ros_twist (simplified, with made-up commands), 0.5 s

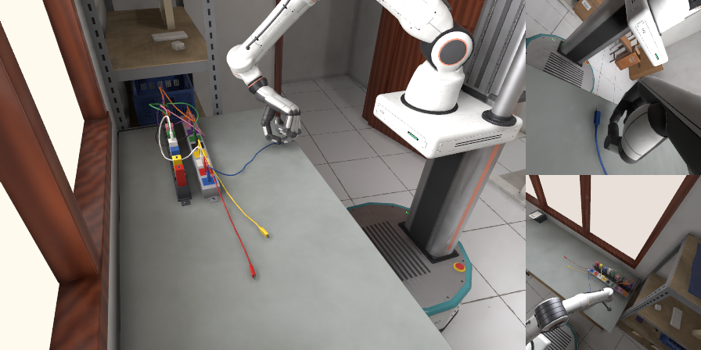R 515 -112 18, 16 33 -93, -90 44 1, 0, tips 24 56 154, 27 74 157, 10 63 97, -14 58 87, -30 57 78. Base. Camera 882 820 651, -25 -76 -61, -95 31 0

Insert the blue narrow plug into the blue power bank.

twist: {linear: {x: -0.025, y: -0.004, z: -0.024}, angular: {x: 0.00, y: 0.15, z: 0.63}}
gripper: {position: 0.000}
thumb: {thumb_x: 0.000, thumb_y: 0.000, thumb_z: 0.000}
index: {index_x: 0.000, index_y: 0.000, index_z: 0.000}
middle: {middle_x: 0.000, middle_y: 0.000, middle_z: 0.000}
ring: {ring_x: 0.000, ring_y: 0.000, ring_z: 0.000}
little: {little_x: 0.000, little_y: 0.000, little_z: 0.000}
cmd_vel: {linear: {x: 0.000, y: 0.000}, angular: {z: 0.000}}
